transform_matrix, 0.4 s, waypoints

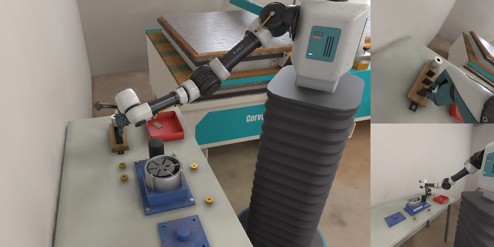R 388 -656 80, 9 -8 -99, -68 -73 0, 0, tips 15 37 125, 17 51 125, 6 44 70, -10 40 62, -21 39 56. Base. Camera 1114 103 754, -72 -44 -53, -52 86 -1
matrix: 0.727 -0.681 0.086 0.388 -0.676 -0.732 -0.082 -0.656 0.119 0.001 -0.993 0.080; gripper: 0.000; thumb: 0.015 0.037 0.125; index: 0.017 0.051 0.125; middle: 0.006 0.044 0.070; ring: -0.010 0.040 0.062; little: -0.021 0.039 0.056
base: 0.000 0.000 0.000

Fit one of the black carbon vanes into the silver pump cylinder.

matrix: 0.807 -0.583 0.096 0.394 -0.579 -0.812 -0.070 -0.632 0.119 0.001 -0.993 0.122; thumb: 0.015 0.046 0.122; index: 0.018 0.049 0.123; middle: 0.006 0.044 0.066; ring: -0.010 0.041 0.058; little: -0.021 0.040 0.054
